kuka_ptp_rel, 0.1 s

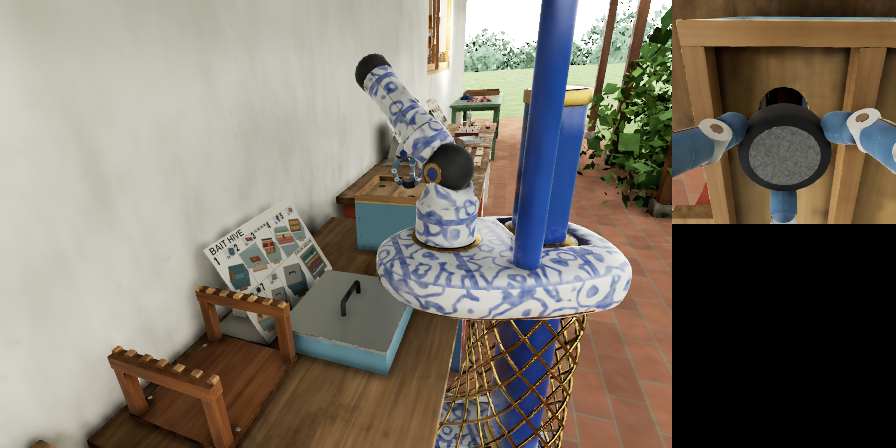R joints 54 49 -57 94 45 64 -70, 46 -497 255, 0 0 -100, 59 -81 0, 50, tips 0 -33 146, 29 17 146, -29 16 146. Torso joints 595. Base. Camera 310 818 649, 1 -92 -38, -100 2 -8

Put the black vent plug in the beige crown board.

PTP_REL {A1 0.40, A2 0.54, A3 0.75, A4 0.59, A5 0.60, A6 -1.14, A7 -0.58}
GRIP(35.4)
